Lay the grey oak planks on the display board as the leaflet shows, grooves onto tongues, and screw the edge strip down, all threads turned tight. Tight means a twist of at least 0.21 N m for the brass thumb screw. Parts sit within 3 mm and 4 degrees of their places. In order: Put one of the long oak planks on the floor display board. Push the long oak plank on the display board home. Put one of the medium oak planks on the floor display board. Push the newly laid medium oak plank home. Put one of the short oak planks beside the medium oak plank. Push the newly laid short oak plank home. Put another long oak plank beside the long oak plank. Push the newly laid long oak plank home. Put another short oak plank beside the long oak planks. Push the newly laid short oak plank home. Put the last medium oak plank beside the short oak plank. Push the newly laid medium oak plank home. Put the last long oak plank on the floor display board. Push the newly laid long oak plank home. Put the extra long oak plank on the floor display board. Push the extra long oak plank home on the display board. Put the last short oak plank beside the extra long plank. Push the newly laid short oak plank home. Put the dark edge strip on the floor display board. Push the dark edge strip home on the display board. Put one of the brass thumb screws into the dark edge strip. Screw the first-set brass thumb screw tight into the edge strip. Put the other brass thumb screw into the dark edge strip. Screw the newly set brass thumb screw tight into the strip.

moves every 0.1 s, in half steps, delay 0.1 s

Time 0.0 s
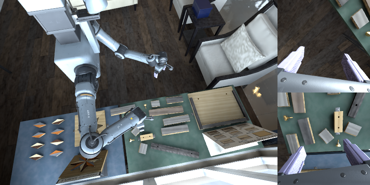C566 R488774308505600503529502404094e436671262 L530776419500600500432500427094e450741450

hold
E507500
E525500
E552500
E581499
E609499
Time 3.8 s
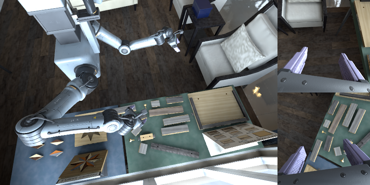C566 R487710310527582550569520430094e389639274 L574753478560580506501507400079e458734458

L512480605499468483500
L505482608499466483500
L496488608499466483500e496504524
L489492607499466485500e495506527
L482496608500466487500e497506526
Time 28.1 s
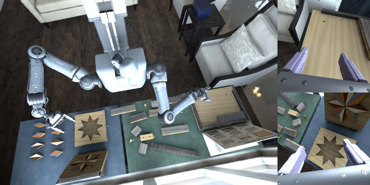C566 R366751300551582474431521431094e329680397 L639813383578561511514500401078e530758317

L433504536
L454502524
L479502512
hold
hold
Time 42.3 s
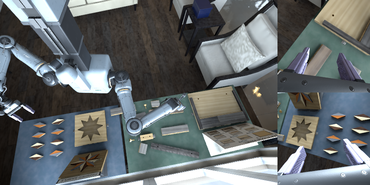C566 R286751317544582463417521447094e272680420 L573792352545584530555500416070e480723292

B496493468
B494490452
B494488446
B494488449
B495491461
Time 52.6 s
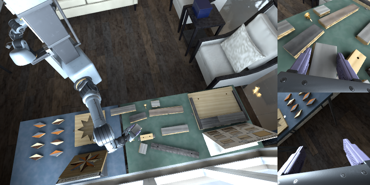C566 R248751438503582442405520524094e314680519 L482815309552562559575500433062e449698281

B462508533
B469507526
B484504513
B490503509
B482506518
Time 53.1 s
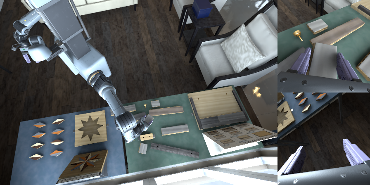C566 R260751434509582443403521515094e318680521 L506815328547561563580500441062e472698295

L504498503 B469510530
B463512534
B468511529
B483506516
B491504509
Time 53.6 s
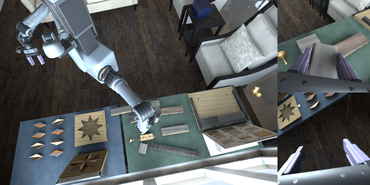C566 R274752429515582444402521505094e321680521 L529814349540561568586500449062e498698312

B484508516
B471513528
B465516534
B469514529
B482508517
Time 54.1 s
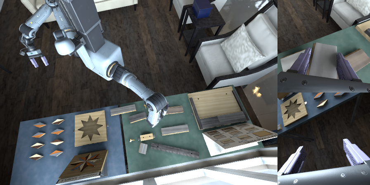C566 R286752424520582446402521496094e326680520 L548814367534561571590500457062e521698329

B491505510
B486509515
B474516527
B467519533
B470517530
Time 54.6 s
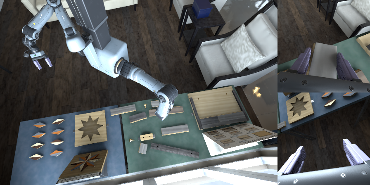C566 R297751420523582447403521489094e330680518 L562815383529561574593500464062e541698344

B482511518
B491506509
B488509514
B477517526
B469523533
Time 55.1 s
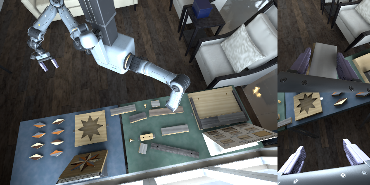C566 R308750415527582449404520482094e335680516 L574815398523562575596500471062e558698358

B471522530
B482514519
hold
hold
hold
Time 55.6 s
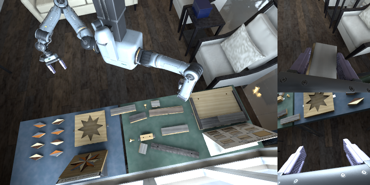C566 R322751413531582451405521475094e339680515 L590815416517561577598500478062e572698371

hold
hold
hold
hold
hold
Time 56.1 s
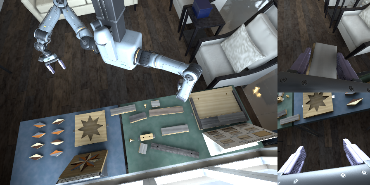C566 R322751413531582451405521475094e339680515 L589815416517561577598500478062e571698371

L531496483497510498500
L562494463493522495500
L578490447493530495500
L585488437493534495500
L582488430493536495500e490492490
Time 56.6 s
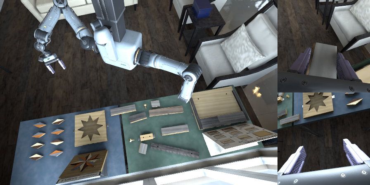C566 R322751413531582451405521475094e339680515 L603813407532564570592496462062e569695368

L576486429496536495500e491494492
L566488426498538496500e489496488
L558490423498538496500e489498485
L550492420499538497500e489502485
L545494417501538498500
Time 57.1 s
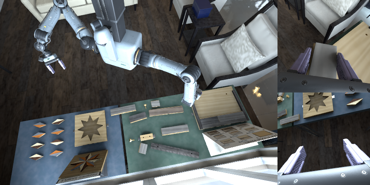C566 R322751413531582451405521475094e339680515 L622810386556564553573492432062e566695365

L536496416502538497500
L528498417504536498500
L521504417504536501500
L515508415504538501500e491512484
L509510416506538499500e476514469
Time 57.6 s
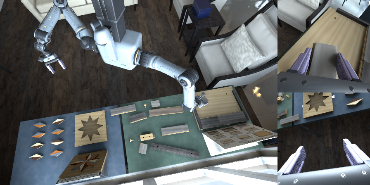C566 R322751413531582451405521475094e339680515 L631810363572562532545495411062e563698359

L504512420506536499500e436518434
L496516432506530502500e422518429
L490516447505522503500e440520449
L497508473503512502500e472508478
L499502494e492502494
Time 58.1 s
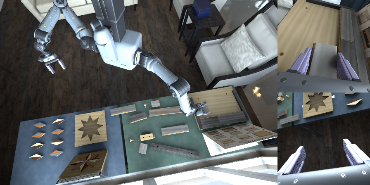C566 R322751413531582451405520475094e339680515 L631814345578561514518500402062e548702346

Le498500499
hold
L500504500e495502497
L500524500e469534474
L500546500e445564457
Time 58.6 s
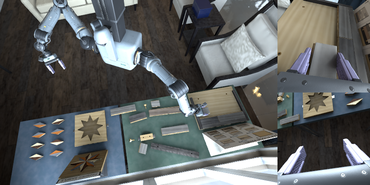C566 R322751413531582451405521475094e339680515 L631815345577562514518500402062e545706343

L497554501e442574460
L496550499e452572471
L493530500e471542485
L488510499e481514492
hold
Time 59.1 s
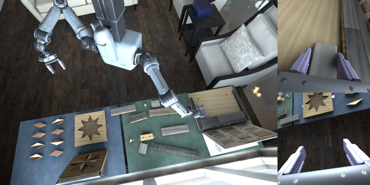C566 R322751413531582451405521475094e339680515 L630826345578561514518500402062e534720336

L497502498
hold
hold
L498502499500502500511
hold
hold
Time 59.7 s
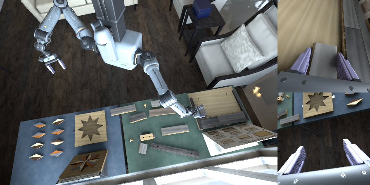C566 R322751413531582451405521475094e339680515 L629826344578561514517500402062e534720336

L497502501
hold
hold
L500486500
L500466500e480476494
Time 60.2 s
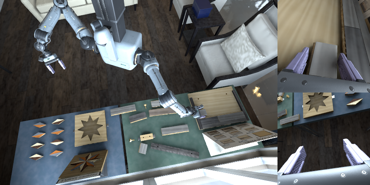C566 R322751413531582451405521475094e339681515 L629826344578561514517500401073e533719336

L498460513e465484488
L490476539e460498487
L484490569e456516486
L480498593e472518491
L482510582e498518499
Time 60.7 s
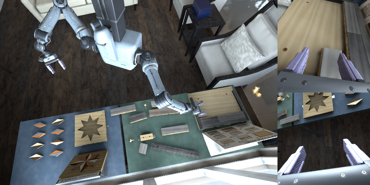C566 R322751413531582451405521475094e339680515 L626819355578561513517500401073e524720333

L493526546e502532501
L498532513e493544500
L497528501e488538499
L499518487e484530499
L503506471e473524496
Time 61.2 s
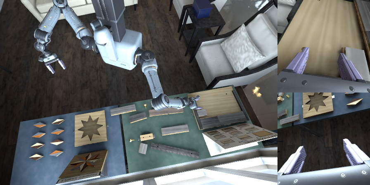C566 R322751413531582451405521475094e339680515 L624826364578561514517500401073e522729333

L504500466e471522497
L502500472e480514498
L501500484e484510499
L501500491e486514500
L502500494e490512500
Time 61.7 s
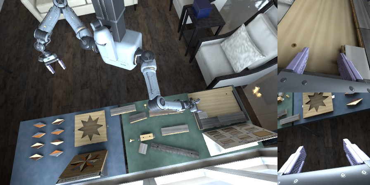C566 R322751413531582451405521475094e339680515 L625826357578561514517500401073e516734332

hold
hold
hold
L498498506
L497488515499500502506
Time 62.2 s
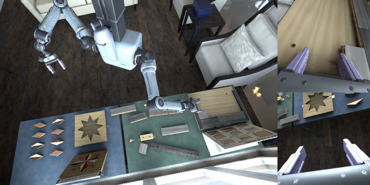C566 R322751413531582451405521475094e339680515 L625826358578561514517500401073e515734332

L499456519500500500500
L507424517501500498500
L524408514505500493500
L543404515508500491500
L557406515512500489500
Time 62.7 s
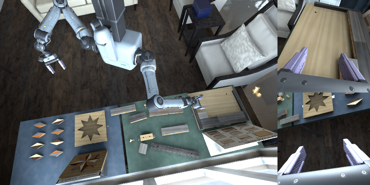C566 R322751413531582451405521475094e339680515 L630806362580558515517502401078e514724331

L567410515515500486500
L569412513513502485500
L565410516513502485500
L560406515516500484500
L554404513517500485500e518490503
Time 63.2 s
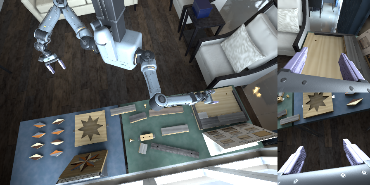C566 R322751413531582451405521475094e339680515 L648781366587544522517514403078e519722332

L550400512517500485500
L545398512516500484500
L541396511517500485500
L536394511517500485500
L532394510517498485500
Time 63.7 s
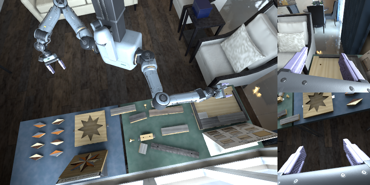C566 R322751413531582451405521475094e339680515 L660752370592527528520528406078e523720333

L527392507519498486500
L523390506519498486500
L518390505519498486500
L513388502520498485500
L509388501520496485500
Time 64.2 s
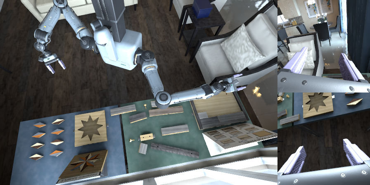C566 R322751413531582451405521475094e339680515 L666721371594509533527542413078e526718333

L503388499521496488500
L497388498521496488500e502486501
L492388494522496486500
L486388493522494486500
L481390489522494486500
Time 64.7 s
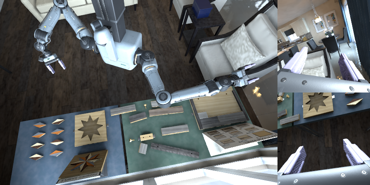C566 R322751413531582451405521475094e339680515 L665690370592490538537555425078e527716334

L476392486524494487500
L470392484524492487500
L466394482524490487500
L462396478524490487500
L455400477524490487500
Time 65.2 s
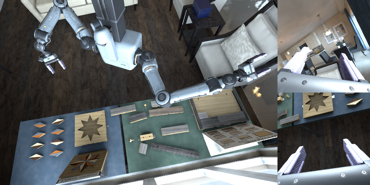C566 R322751413531582451405521475094e339680515 L656660366587471540549565442078e528716334

L451402473524490487500
L447406471524488487500
L442410467524488487500
L437412464525488485500
L432416461525486485500
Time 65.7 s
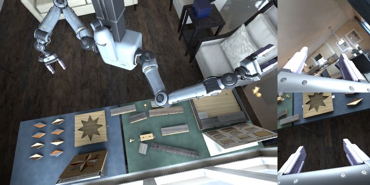C566 R322751413531582451405521475094e339680515 L640634357577451540563569464078e527717334

L430422457524484487500
L427428454524484487500
L423434454525482485500
L419440451523482484500
L417444448523482484500
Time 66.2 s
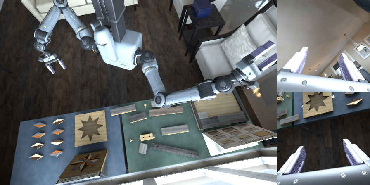C566 R322751413531582451405521475094e339680515 L619614344563433539575565491078e527720334

L415450444523480484500
L413458443523478484500
L410466440521478483500
L408474436520478485500
L408482436520478485500
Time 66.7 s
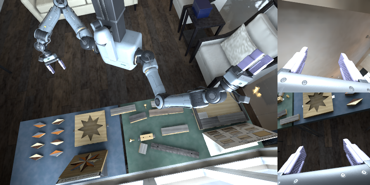C566 R322751413531582451405521475094e339680515 L594603327545417534583553520078e527724334

L409488435520476482500
L409494435520476482500
L408502432518476481500
L409510432518474481500
L412516434516474480500
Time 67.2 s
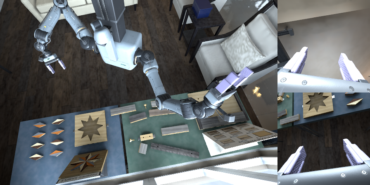C566 R322751413531582451405521475094e339680515 L569603308523406525582532548078e529730335

L413526433516474480500
L415534434515474479500
L416540435513474477500
L421546435513474477500
L425554436513474477500
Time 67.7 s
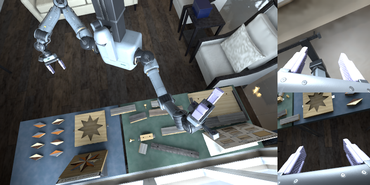C566 R322751413531582451405521475094e339680515 L545613290498401514570508571078e533737338

L428560438511474476500
L430566439510476475500
L435570443508476474500
L438576445508476474500
L443582449507476473500
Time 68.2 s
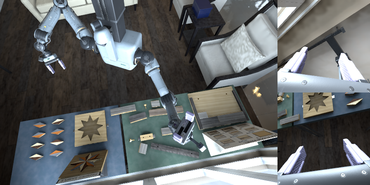C566 R322751413531582451405521475094e339680515 L526632273473404501550486585078e540743342

L448588452507476473500
L454590454504478473500
L456596458503478471500
L461598461503478471500
L468602466503480471500
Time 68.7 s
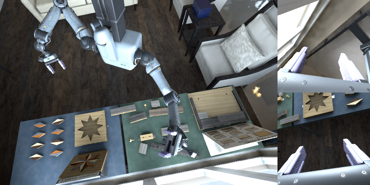C566 R322751413531582451405521475094e339680515 L513658261449415488524472593078e547746347

L471606468503482471500
L478608472502482470500
L482608477502484470500
L486610481502484470500
L490612486500486468500
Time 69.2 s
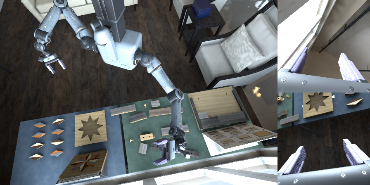C566 R322751413531582451405521475094e339680515 L507688253430433476499467594078e554748353

L497612491499488466500
L502614494499488466500
L507612500498490467500
L509614504500492468500
L516612509500492468500
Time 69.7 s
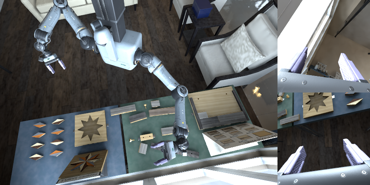C566 R322751413531582451405521475094e339680515 L508720252416457468479471593078e562746360

L520612514498494467500
L525608520498496464500
L525598520498498467500
L517560514501500481500
L505520503
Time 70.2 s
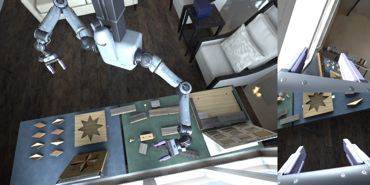C566 R322751413531582451405521475094e339680515 L514746257408481465469479593078e568742365

hold
hold
L500500500
hold
L507524507498500492500
L522566520498500479500
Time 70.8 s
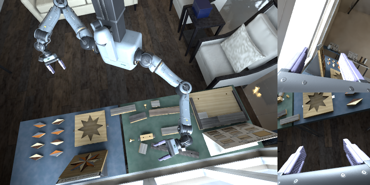C566 R322751413531582451405521475094e339680515 L514747257408482465469480593078e568742365

L536594532499500470500
L543602540500500468500
L546596542500502468500
L547594545498506467500
L550588547500506468500
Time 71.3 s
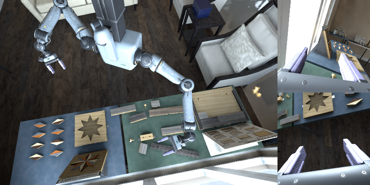C566 R322751413531582451405521475094e339680515 L525773267406508466465490593078e573737370

L554586552502506470500
L557582559502510470500
L560576561502510470500
L563570563502510470500
L563568568503512471500
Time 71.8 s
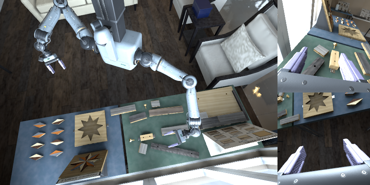C566 R322751413531582451405521475094e339680515 L541796282410536473471499596078e577730375

L563564570505514472500
L566560573505516472500
L563548568505516475500
L551536557505512479500
L531524536503508485500
